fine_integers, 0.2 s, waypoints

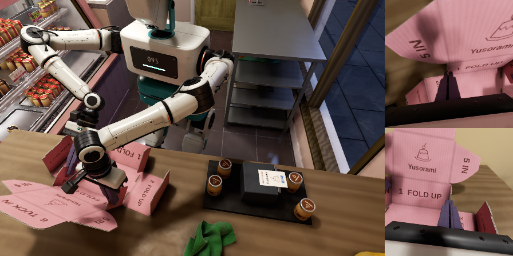R 577 -116 70, 80 3 -59, 3 -100 0, 2. L 605 95 79, 3 0 -100, 3 -100 0, 3. Base. Camera 811 452 767, -63 -27 -73, -40 91 1
57711,-11585,7025,-27902,-475,-14108,158,60469,9507,7882,31403,410,520,258,0,0,0

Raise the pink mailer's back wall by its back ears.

57736,-11698,7008,-27916,-436,-14228,33,60472,9580,7855,31427,420,523,43,9,-6,0
